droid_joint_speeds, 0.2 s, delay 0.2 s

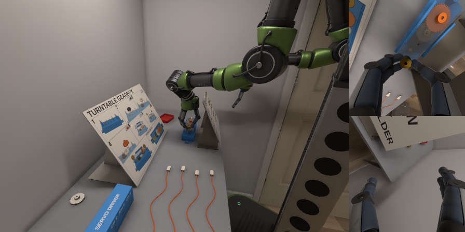R joints -15 -31 119 0 -83 0, 356 -147 182, 68 19 -71, 68 18 71, 126, tips 0 -75 146, 12 74 147, -12 74 147. L joints 0 -3 83 35 -100 62, 398 159 84, 0 1 -100, -48 -88 -1, 16, tips 0 17 145, 12 -17 147, -12 -16 146. Torso joints 837. Base. Camera -22 749 443, 61 -69 -39, -75 -66 1

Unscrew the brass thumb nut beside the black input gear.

[0.00, 0.00, 0.00, 0.00, 0.00, 0.00, 0.00, 0.000, 0.000, 0.000, 0.000, 0.000, 0.000, 0.000, 0.000, 0.000, -0.04, -0.30, 0.27, -0.01, 1.16, 1.38, 0.99, 0.000, 0.000, 0.000, 0.000, 0.000, 0.000, 0.000, 0.000, 0.000, 0.000, 0.000, 0.000, 0.00]
